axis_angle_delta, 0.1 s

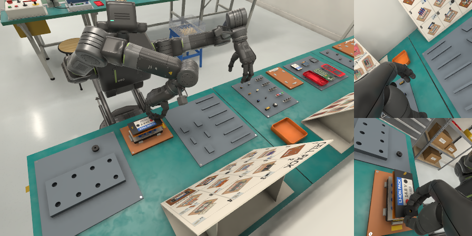R 504 -9 81, -1 0 -100, -50 -87 0, 17, tips 15 30 124, 23 63 125, 7 61 125, -10 43 56, -22 42 51. L 503 389 147, 0 -1 -100, -100 -1 0, 74, tips 15 -2 124, 24 -91 126, 7 -91 125, -10 -40 66, -21 -39 59. Base. Camera 960 -217 639, -55 37 -75, 51 86 5

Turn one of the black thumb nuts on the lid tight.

right position: 0.1 0.0 0.1; rotation: -0.06 -0.05 -1.00 5.6; gripper: 0.2; thumb: 0.4 1.7 -0.5; index: -0.1 -0.9 -0.3; middle: -0.1 -0.7 -0.3; ring: 0.0 -0.1 0.0; little: 0.1 -0.1 0.1
left position: 0.0 0.0 0.0; gripper: 7.3; thumb: 0.0 0.0 0.0; index: 0.0 0.0 0.0; middle: 0.0 0.1 0.0; little: 0.0 0.0 0.0
base: 0.0 0.0 0.0
